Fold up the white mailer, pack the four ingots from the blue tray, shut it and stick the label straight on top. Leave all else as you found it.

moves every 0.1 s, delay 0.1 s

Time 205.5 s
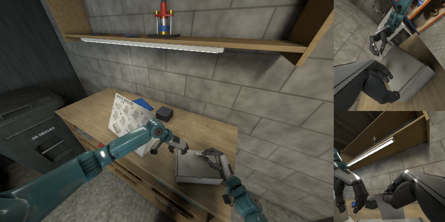C537 R547627326429532563533435569000t516541623i521549625m504555624e575616210 L514634334501598517400500506037t515479625i521427625m504427626e430593292 E511537

R499500500
hold
hold
hold
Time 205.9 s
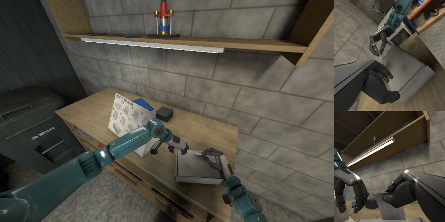C537 R547627326429532563533435569000t516541623i521550625m504555624e574616210 L514634334501598517400500506037t515479625i521427625m504427626e430593292 E511537

R499502499503497500500 L509500501
R499505498505495500500 L520501502
R499508497 L533502505
R500511495 L542502507
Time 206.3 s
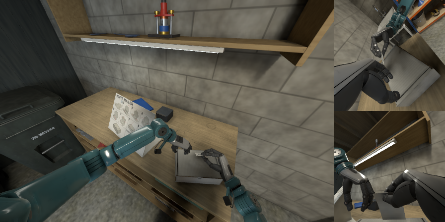C537 R546628325427529562530432567000t516541623i521550625m504555624e574616211 L520635335501599517400500506037t515479625i521427625m504427626e434593293 E512537

R500514491 L548504508
R499515489 L548508507
R499516490e497500496 L543513504
R499516491 L536518499e537491497
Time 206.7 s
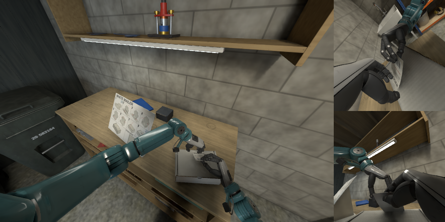C537 R546634321427529562530432567000t516541623i521550625m504555624e570616210 L540637338501599517400500506037t515479625i521427625m504427626e453590296 E511537

R500515493 L521519496e520494499
R500513495 L507517496e504498500
R499509498 L499513496e497500501
R499505499 L498509496e496501501
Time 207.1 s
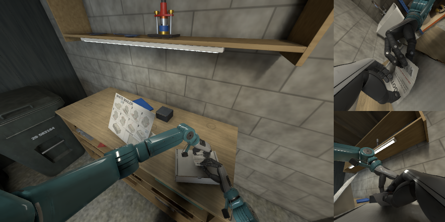C537 R546640318427529562530432567000t516541623i521550625m504555624e569616209 L547644337501598517400500506037t515479625i521428625m504427626e463587295 E511537

Rt505516493i499483491m500496497 L498507497e498501500
Rt505514494i499484492
Rm500497498 L498507498i501498501
hold
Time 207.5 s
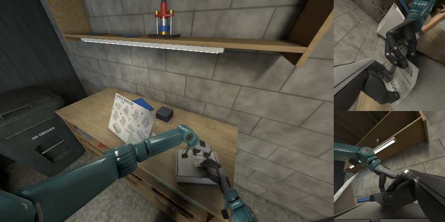C537 R546640318427529561530432567000t515541623i519550625m504554623e569616210 L547644337502598518400501506037t514479624i521428625m504427626e462587296 E511537

hold
Lt502500500
R501501501 Li501497501
R502501501
hold
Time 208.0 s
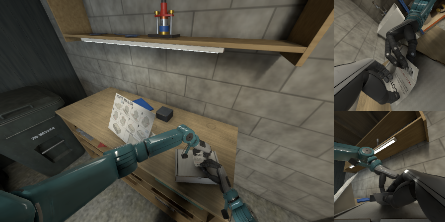C537 R546640318427529561530432568000t515541623i519550625m504554623e569616210 L547644337502598518400501506037t514479624i521428625m504427626e462587296 E511537

Rt505518493i500482492m500497499
Rt505520491i500480490m500496498 Li501497501
Rt505523489i499479489m500495498 Lt502501500i501496501
R501500502t502512495i499489495m500498499
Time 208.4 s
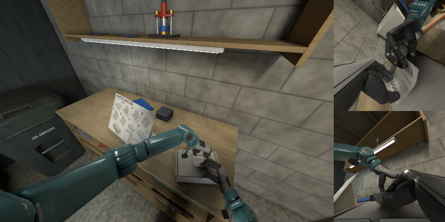C537 R546640318427529561530432568000t516541623i521550625m504554623e569616210 L548644337502598518400501506037t515479624i521428625m504427626e462587296 E511537

R502500503t499500500i499500500m501500500 L499507498499500501500
R502500503t500499500i499501500m500501500 L499508498499500500500
R502500503t500498500i499502500m500503500 L499508497i502495501
R502500503t500498500i499502500 L499508497500501500500t501500500i502495500
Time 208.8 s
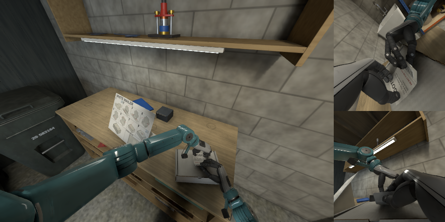C537 R546640319427529561530432568000t516539624i520551626m505554623e569617210 L548644337503598518400502505038t515480624i521428626m504427626e462587296 E511537

R502501503t499498500i499503500m500504500 L499508497499501499500
R502501500t499492500i500512500m500508501
R501500495t499491500i501511500m500506501 L499508498499500499500t503498500i500498500
R500500491t499491500i502508500m500504501 Lt502497500i499502500m500501499
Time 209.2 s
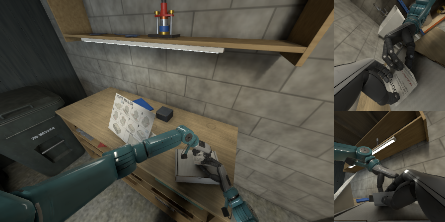C537 R547640320427529561530432567007t516535624i519556625m504559623e569617211 L548644336504598517400503506041t514481624i523424626m504427626e462588296 E511537

R499500489t499493500m500501501 L499508498499500498500t502492499i498506499m500502499
R499500489t500498501m500501501 L499508493t503489499i499508499m500503499
R500501489t500502501 L498508485
R506499489t500504500 L499508477t505499501i500498501m500498501
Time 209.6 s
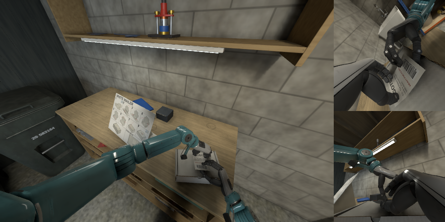C537 R546640316427529562530432567023t515526624i521564625m504563625e569616207 L548645335505598518400504506036t511480624i521429625m504429625e461588295 E511537

R518496487 L498507474t506504502i500496501
R527493486t500502500 L497507474t506507502i500495501
R530492486 L496508474t507507502
R533489488 L496508474t508506501
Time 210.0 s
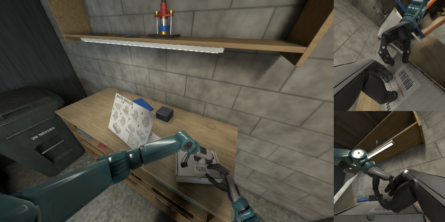C537 R553639310427529561530432568019t515529624i521564625m504563625e572615202 L548645326506598518400505507034t511476624i521427626m504427626e456593293 E511537

R537486490e517495492 L496508474t510505501
R540484493e519494495 L497508485t511505501
R541482494e523492496 L498507506i500501500
R542482494e521493497 L499507522t511503501
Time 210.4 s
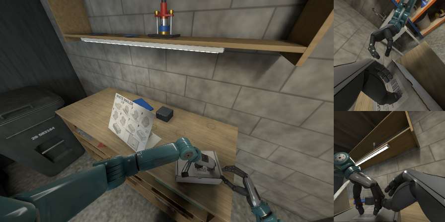C537 R568633306427529561529432568019t515530625i521564625m504563625e580612198 L547645318506598518400505507039t512480624i521426626m504427626e453596291 E512537

R543482494e517494499 L500508529
R533486496 L499509531t500501501
R516494500 L499509533t496501501
L498509533t493501501
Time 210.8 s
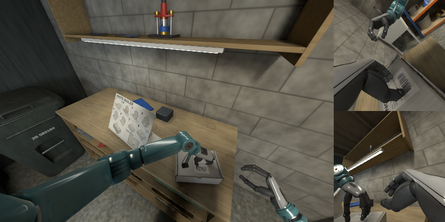C537 R585626303427529561529432568019t515530625i521564625m504563625e588609197 L548644328506599516400505506039t529481624i521427626m504427626e457592294 E512537

R500500502 L498509533t490501501
L496501526t488502501e504486510
L491486512t486502501e485489513
L480475501t488501500
